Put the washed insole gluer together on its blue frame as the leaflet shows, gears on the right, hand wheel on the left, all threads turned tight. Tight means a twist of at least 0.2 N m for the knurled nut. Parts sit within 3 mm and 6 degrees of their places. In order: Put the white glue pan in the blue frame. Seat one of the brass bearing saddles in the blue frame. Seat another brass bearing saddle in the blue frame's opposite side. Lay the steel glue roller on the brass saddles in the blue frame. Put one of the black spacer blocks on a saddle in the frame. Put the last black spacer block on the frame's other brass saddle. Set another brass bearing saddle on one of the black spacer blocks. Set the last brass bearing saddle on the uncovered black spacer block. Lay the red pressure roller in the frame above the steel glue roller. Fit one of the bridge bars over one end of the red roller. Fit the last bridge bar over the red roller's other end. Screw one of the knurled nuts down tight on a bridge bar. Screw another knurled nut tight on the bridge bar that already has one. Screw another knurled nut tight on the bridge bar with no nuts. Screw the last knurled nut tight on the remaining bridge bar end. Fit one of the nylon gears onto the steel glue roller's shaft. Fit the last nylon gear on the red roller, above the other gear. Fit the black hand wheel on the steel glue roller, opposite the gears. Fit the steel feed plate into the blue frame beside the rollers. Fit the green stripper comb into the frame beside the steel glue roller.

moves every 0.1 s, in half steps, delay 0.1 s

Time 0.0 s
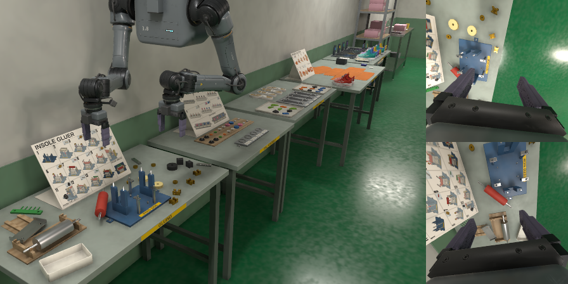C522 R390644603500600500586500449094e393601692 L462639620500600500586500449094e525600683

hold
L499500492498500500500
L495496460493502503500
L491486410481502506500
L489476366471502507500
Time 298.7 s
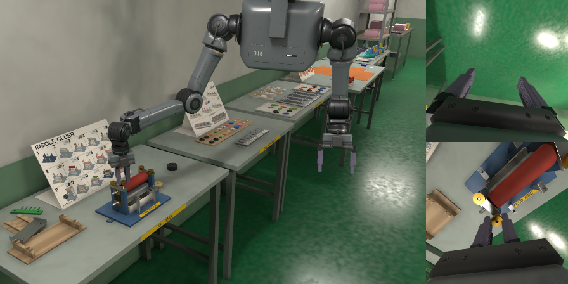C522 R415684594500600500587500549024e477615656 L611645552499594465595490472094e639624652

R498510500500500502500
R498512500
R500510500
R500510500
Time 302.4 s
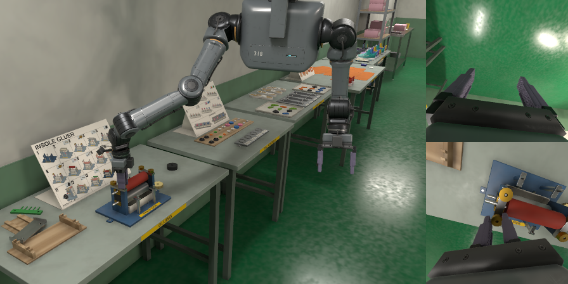C522 R415688594500600500515500599024e481594620 L611645552499594465595490472094e639624652

R500502500498596500512
R500502500498558500500e497482486
R500502500500520500500
hold
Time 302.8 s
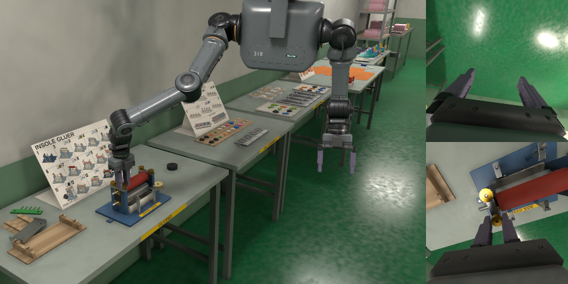C522 R415688594500600500566500575030e479589616 L611645552499594465595491472094e639624652

hold
hold
R498498500500492500500
R500500500500456500500e502500502
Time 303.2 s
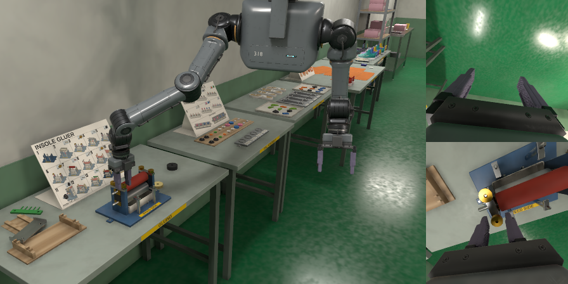C522 R415688594500600500565500576036e479589616 L611645552499594465595490472094e639624652

R500500500500416500500
R500500500500400500500
R500500500500398500500
R500500500500398500500
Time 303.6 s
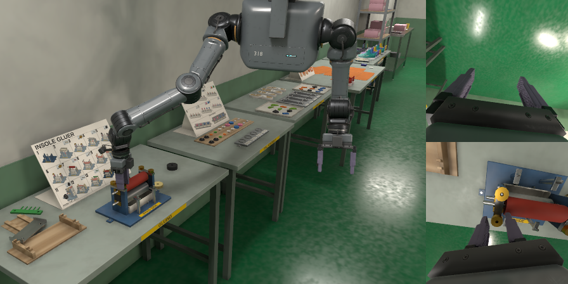C522 R415688594500600500499500600036e480592618 L611645552499594465595490472094e639624652

R500500500500398500500e510526519
R500500500500398500500
R502502500500400500500
R500500500500400500500
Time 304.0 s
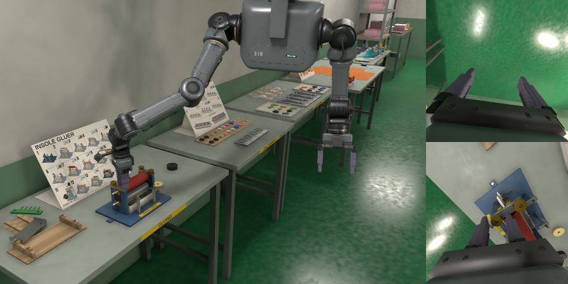C522 R415688594500600500429500570036e482597622 L611645552499594465595490472094e639624652

R500500500500398500500
R498500500500398500500e505526528
R500500500500400500500
R500502500500400500500
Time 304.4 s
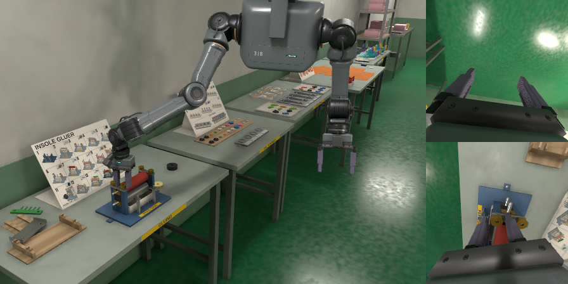C522 R415688594499600501400499499036e483603628 L611645552499594465595490472094e639624652

R498500500500398500500
R498500500500398500500
R500500500500400498500
R502500500500398498500e502528544
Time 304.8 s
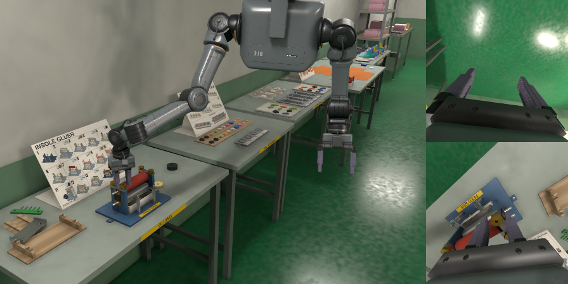C522 R415688594500600500430500429036e483608635 L611645552499594465595491472094e639624652

R500500500500398500500
R500502502500400500500
R500500500500400500500
R498500500500400500500
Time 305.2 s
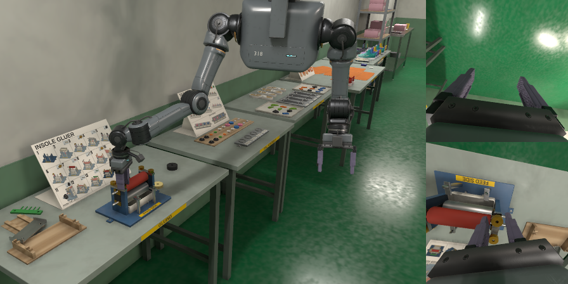C522 R415688594499600501501501400036e484613644 L611645552499594465595491472094e639624652

R498500500500400498500
R500500500500400498500
R500500500498400500500
R500500500498400500500
